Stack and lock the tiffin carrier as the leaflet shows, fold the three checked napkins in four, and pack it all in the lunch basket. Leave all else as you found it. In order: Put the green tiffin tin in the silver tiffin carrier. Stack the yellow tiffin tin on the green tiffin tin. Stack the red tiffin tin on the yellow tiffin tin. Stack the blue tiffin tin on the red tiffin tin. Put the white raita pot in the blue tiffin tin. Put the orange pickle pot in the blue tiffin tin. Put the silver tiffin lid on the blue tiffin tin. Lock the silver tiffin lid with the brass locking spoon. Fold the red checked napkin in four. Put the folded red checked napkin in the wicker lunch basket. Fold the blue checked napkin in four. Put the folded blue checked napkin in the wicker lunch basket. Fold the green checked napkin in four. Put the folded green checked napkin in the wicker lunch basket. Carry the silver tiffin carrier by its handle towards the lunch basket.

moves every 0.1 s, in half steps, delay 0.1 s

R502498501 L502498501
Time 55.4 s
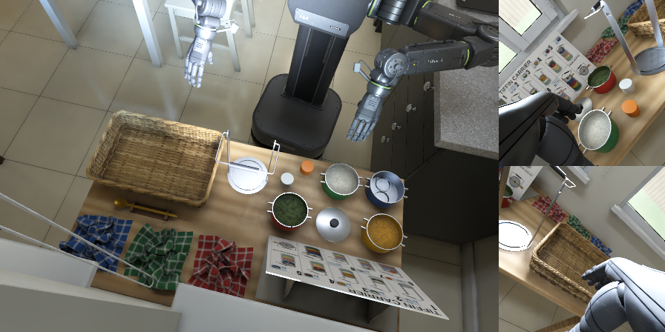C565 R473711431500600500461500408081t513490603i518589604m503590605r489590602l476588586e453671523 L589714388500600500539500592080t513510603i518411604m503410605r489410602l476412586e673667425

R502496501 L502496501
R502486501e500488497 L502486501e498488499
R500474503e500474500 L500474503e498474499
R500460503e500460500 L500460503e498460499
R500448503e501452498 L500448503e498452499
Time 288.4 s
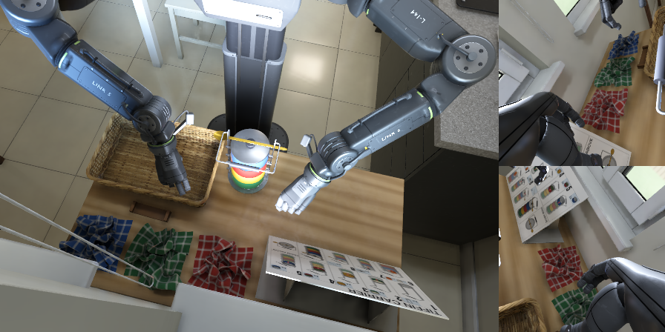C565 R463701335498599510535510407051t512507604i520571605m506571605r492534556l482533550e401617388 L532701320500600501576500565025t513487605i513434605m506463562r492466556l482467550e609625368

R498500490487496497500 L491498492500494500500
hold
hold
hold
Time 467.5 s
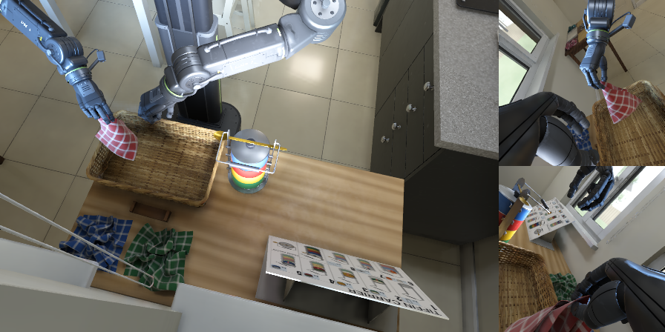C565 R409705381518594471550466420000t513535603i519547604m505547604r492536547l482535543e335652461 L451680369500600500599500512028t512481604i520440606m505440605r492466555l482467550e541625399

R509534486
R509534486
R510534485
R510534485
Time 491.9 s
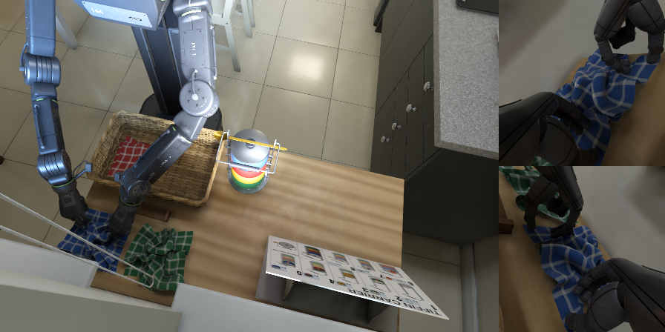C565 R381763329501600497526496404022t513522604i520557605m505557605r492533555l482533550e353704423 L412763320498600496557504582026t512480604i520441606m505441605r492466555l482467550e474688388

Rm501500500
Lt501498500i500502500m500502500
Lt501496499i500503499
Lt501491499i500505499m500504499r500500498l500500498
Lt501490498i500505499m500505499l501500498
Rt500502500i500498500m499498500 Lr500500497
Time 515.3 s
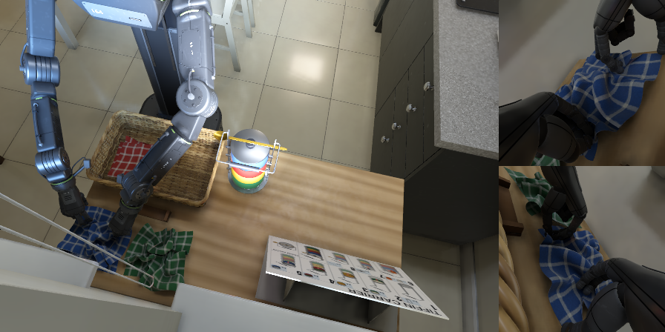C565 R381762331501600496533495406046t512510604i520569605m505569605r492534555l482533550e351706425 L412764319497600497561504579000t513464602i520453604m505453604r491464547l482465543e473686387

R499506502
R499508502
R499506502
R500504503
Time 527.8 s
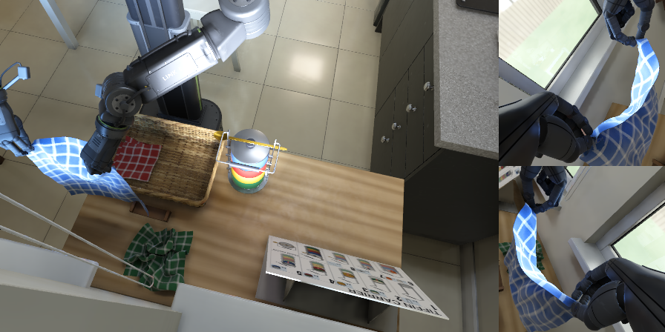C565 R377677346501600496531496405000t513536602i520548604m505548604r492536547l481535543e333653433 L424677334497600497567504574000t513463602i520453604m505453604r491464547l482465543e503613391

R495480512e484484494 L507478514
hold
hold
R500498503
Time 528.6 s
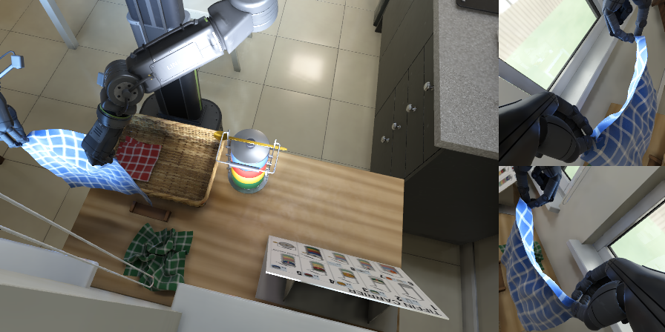C565 R376672348501600497530496405000t513536602i520548604m505548604r492536547l481535543e329651433 L426672337498600497568503574000t513463602i520453604m505453604r491464547l482465543e506610392

hold
hold
hold
hold
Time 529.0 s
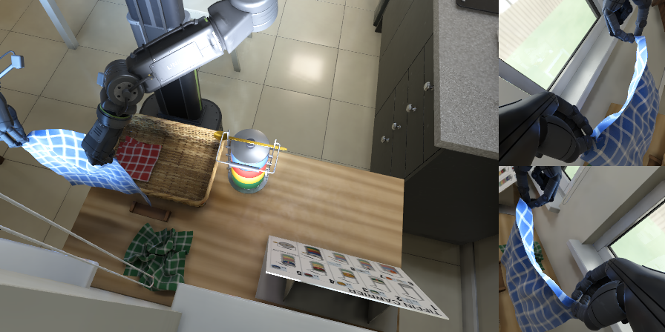C565 R376672348501600497530496405000t513536602i520548604m505548604r492536547l481535543e329651433 L426672337498600498568503574000t513463602i520453604m505453604r491464547l482465543e506610392

hold
hold
hold
hold
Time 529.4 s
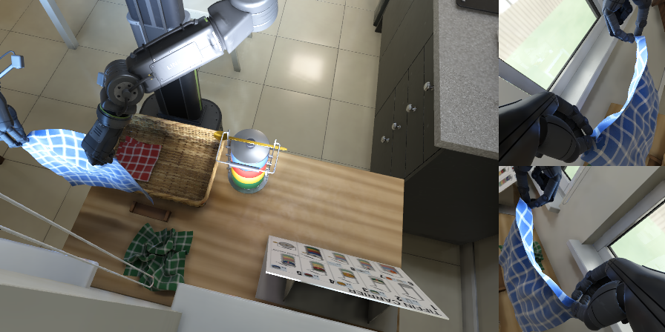C565 R376672348501600497530496405000t513536602i520548604m505548604r492536547l481535543e329651433 L426672337498600497568503574000t513463602i520453604m505453604r491464547l482465543e506610392

hold
hold
hold
hold
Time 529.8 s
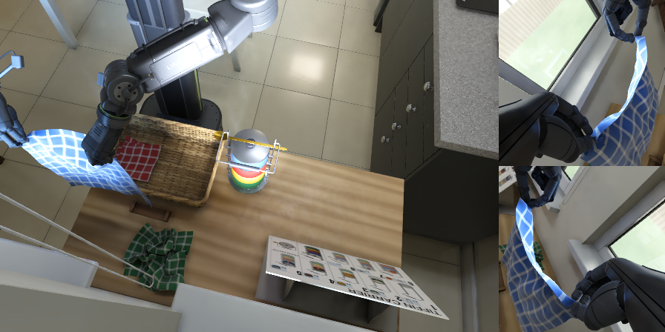C565 R376672348501600497530496405000t513536602i520548604m505548604r492536547l481535543e329651433 L426672337498600498568503574000t513463602i520453604m505453604r491464547l482465543e506610392

hold
hold
hold
hold
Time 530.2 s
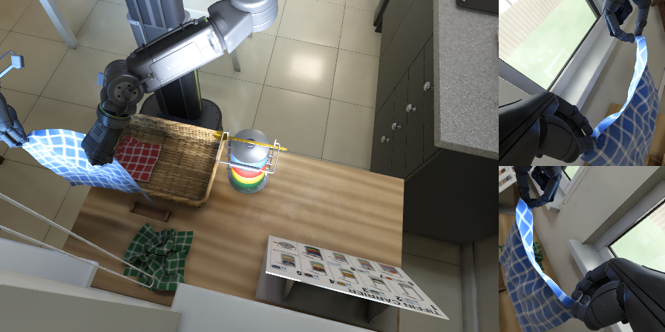C565 R376672348501600497530496405000t513536602i520548604m505548604r492536547l481535543e329651433 L426672337498600497568503574000t513463602i520453604m505453604r491464547l482465543e506610392

B500501500
B500505500
B500510500
B500515500
B500521500
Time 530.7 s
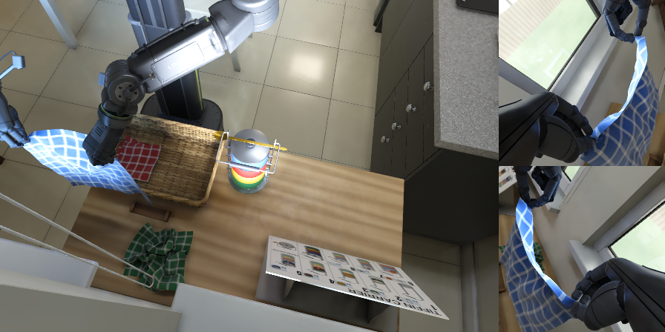C565 R377672348502600496530496405000t513536602i520548604m505548604r492536547l481535543e331651432 L427672336498600497568503574000t513463602i520453604m505453604r491464547l482465543e508610391

B500526500
L506500502 B500531500
B500535500
B500540500
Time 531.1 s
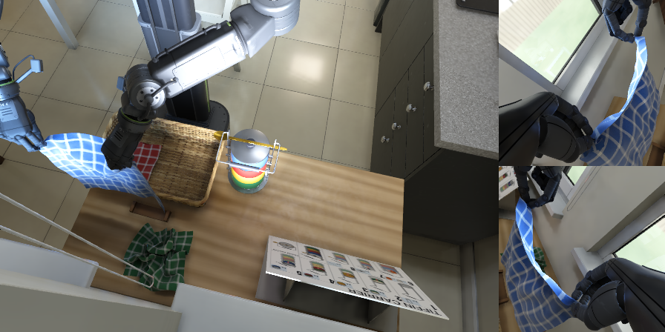C565 R388672345502600496530496405000t513536602i520548604m505548604r492536547l481535543e342651430 L438672334498600497568503574000t513463602i520453604m505453604r491464547l482465543e519610389

B500544500
B500548500
B500552500
B500555500
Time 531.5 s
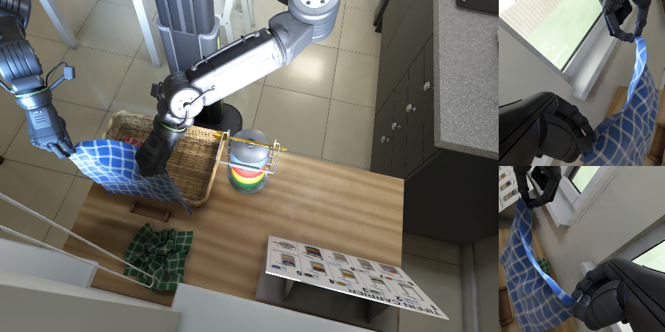C565 R407672341502600496530496405000t513536602i520548604m505548604r492536547l481535543e361651426 L457672330498600497568503574000t513463602i520453604m505453604r491464547l482465543e537610385

B499557500
B499560500
B500562500
R500498503 B500564500
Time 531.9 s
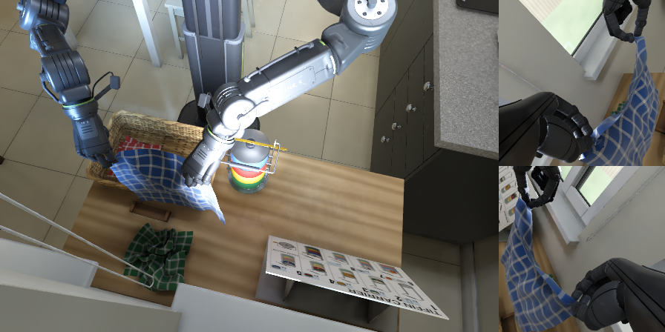C565 R432672335502600497530496405000t513536602i520548604m505548604r492536547l481535543e385651420 L481672324498600498568503574000t513463602i520453604m505453604r491464547l482465543e562610380

B500565500
B500566500
B500566500
B500566500
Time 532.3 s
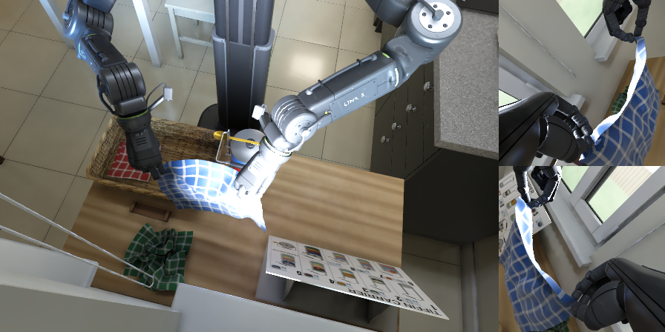C565 R459672329501600497530496405000t513536602i520548604m505548604r492536547l481535543e413651414 L509672318498600498568503574000t513463602i520453604m505453604r491464547l482465543e589610373

B500565501
B500564501
B499563500
B499562500
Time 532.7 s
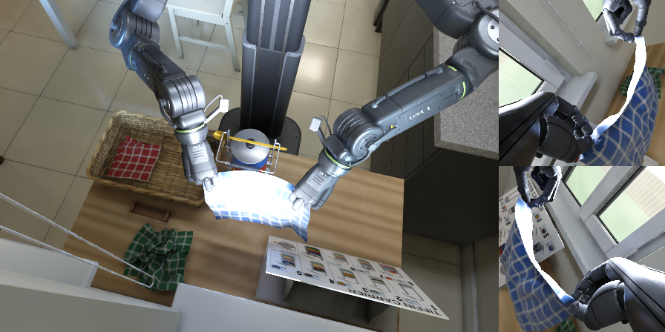C565 R491672322501600497530496405000t513536602i520548604m505548604r492536547l481535543e447651406 L541672311498600498568503574000t513463602i520453604m505453604r491464547l482465543e624610366

B500559500
B500556500
B500553500
B500550500
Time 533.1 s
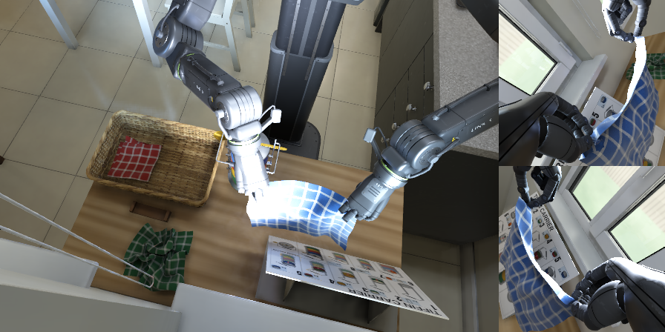C565 R516672316501600497530496405000t513536602i520548604m505548604r492536547l481535543e472651401 L566672305498600498568503574000t513463602i520453604m505453604r491464547l482465543e648610360

B500546500
B500542500
B500538500
B500533500
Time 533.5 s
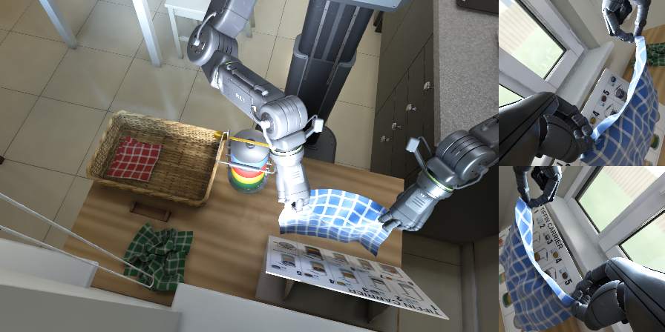C565 R533672313501600497530496405000t513536602i520548604m505548604r492536547l481535543e486651397 L583672302498600498568503574000t513463602i520453604m505453604r491464547l482465543e662610357

B500528500
B500523500
B500518500
B500513500
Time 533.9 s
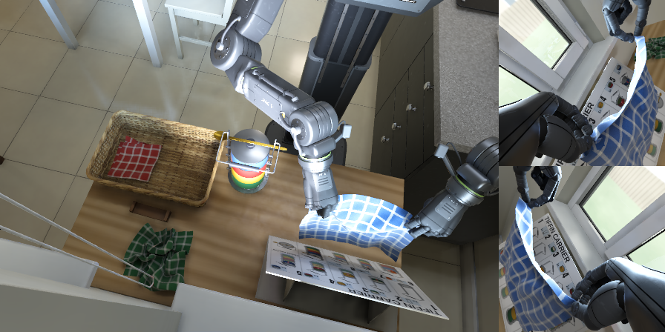C565 R546672310501600497530496405000t513536602i520548604m505548604r492536547l481535543e498651395 L596672299498600498568503574000t513463602i520453604m505453604r491464547l482465543e675610354

B500508500
hold
hold
hold
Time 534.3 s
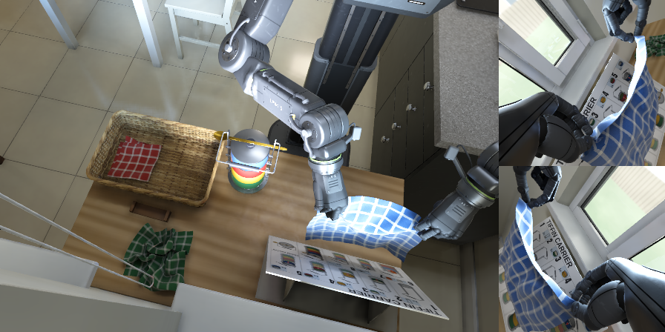C565 R549672309501600497530496405000t513536602i520548604m505548604r492536547l481535543e502651394 L599672298498600498568503574000t513463602i520453604m505453604r491464547l482465543e679610353

hold
hold
hold
hold
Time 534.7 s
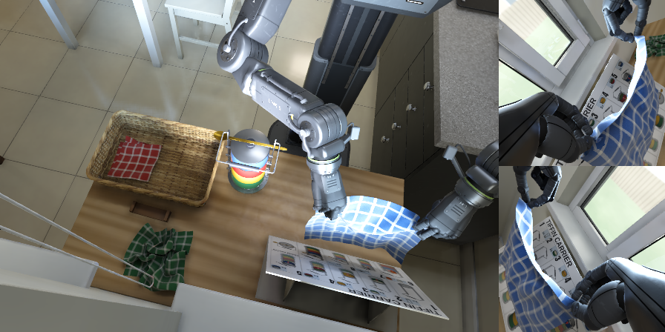C565 R549672309502600497530496405000t513536602i520548604m505548604r492536547l481535543e502651394 L599672298498600497568503574000t513463602i520453604m505453604r491464547l482465543e679610353

hold
hold
hold
hold
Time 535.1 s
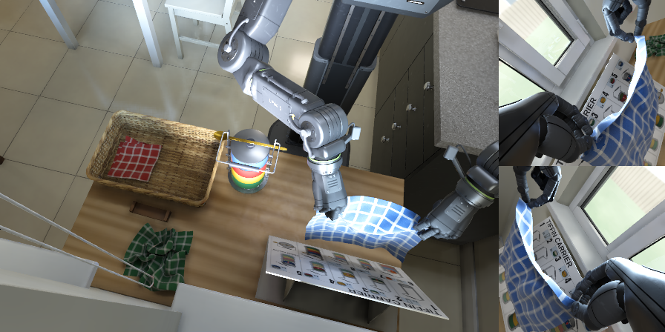C565 R549672309501600497530496405000t513536602i520548604m505548604r492536547l481535543e502651394 L599672298498600498568503574000t513463602i520453604m505453604r491464547l482465543e679610353

R505502512498500499500 L505502512
R511504525496500499500e487502512 L513506522499502502500
R519510540494498498500e478502520 L524512536
R524514552493498499500e477508528 L534516547497504503500
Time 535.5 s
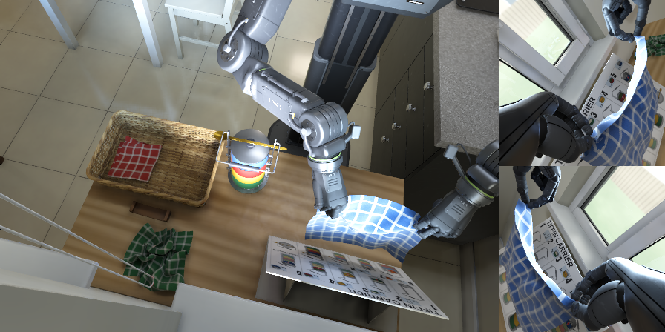C565 R550673311502600495530495405000t513536602i520548604m505548604r492536547l481535543e500651396 L600673300498600497568504573000t513463602i520453604m505453604r491464547l482465543e681611355

R529516559493496496500 L539518554
R531516560490498497500 L540520555499504502500
R531518560491498495500 L539520554499504502500
R531518560491498495500 L539522554499506502500
